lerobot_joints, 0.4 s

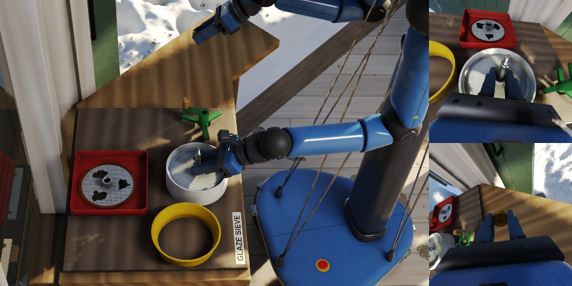R joints 6 -24 131 1 -55 -162, 456 -251 163, 78 -6 -62, -28 -93 -26, 31. L joints -1 -10 104 25 -44 149, 538 142 83, 75 -31 -58, -38 -93 0, 23. Torso joints 769. Camera 831 1218 1507, -19 -61 -77, -97 23 6
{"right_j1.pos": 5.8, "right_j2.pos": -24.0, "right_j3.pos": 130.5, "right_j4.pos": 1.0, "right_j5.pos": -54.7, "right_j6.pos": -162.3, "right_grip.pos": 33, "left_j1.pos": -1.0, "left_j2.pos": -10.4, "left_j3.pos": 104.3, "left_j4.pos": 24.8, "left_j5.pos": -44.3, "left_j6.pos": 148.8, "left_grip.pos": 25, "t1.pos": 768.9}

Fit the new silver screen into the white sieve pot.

{"right_j1.pos": 5.8, "right_j2.pos": -24.0, "right_j3.pos": 130.6, "right_j4.pos": 1.0, "right_j5.pos": -54.7, "right_j6.pos": -162.2, "right_grip.pos": 0, "left_j1.pos": -0.9, "left_j2.pos": -10.6, "left_j3.pos": 104.3, "left_j4.pos": 24.9, "left_j5.pos": -44.3, "left_j6.pos": 148.7, "left_grip.pos": 42, "t1.pos": 768.9}
